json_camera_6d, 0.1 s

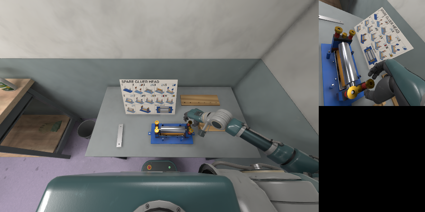R 193 102 671, 2 51 86, -67 -63 39, 35, tips 15 22 125, 24 72 126, 7 71 125, -10 40 66, -21 39 59. Base. Head 0 60. Camera 797, 0 -50 -86
{"arm": {"position": [0.193, 0.102, 0.671], "rotation": [-0.740, 0.584, -0.333, -0.672, -0.630, 0.389], "gripper": 0.035, "thumb": [0.015, 0.022, 0.125], "index": [0.024, 0.072, 0.126], "middle": [0.007, 0.071, 0.125], "ring": [-0.010, 0.040, 0.066], "little": [-0.021, 0.039, 0.059]}, "base": [0.000, 0.000, 0.000], "head": [-0.001, 1.040]}

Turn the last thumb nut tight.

{"arm": {"position": [0.194, 0.102, 0.671], "rotation": [-0.474, 0.760, -0.445, -0.881, -0.403, 0.248], "gripper": 0.034, "thumb": [0.015, 0.022, 0.125], "index": [0.024, 0.072, 0.126], "middle": [0.007, 0.071, 0.125], "ring": [-0.010, 0.041, 0.065], "little": [-0.021, 0.039, 0.059]}, "base": [0.000, 0.000, 0.000], "head": [-0.002, 1.040]}
